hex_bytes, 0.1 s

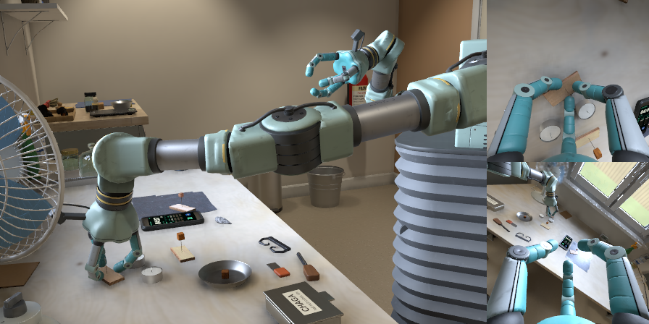R 175 92 1196, -83 29 -47, -49 -1 87, 37, tips 0 -27 147, 23 13 146, -23 13 146. L -268 386 829, -25 93 26, -65 -36 67, 22, tips 0 17 144, 19 -8 145, -19 -7 144. Camera 407, -1 23 97, 100 4 0

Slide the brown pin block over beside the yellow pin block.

800800800800800800BCE8008008008008008008008008008017FF7EB800800800F25800800800800800800800800800
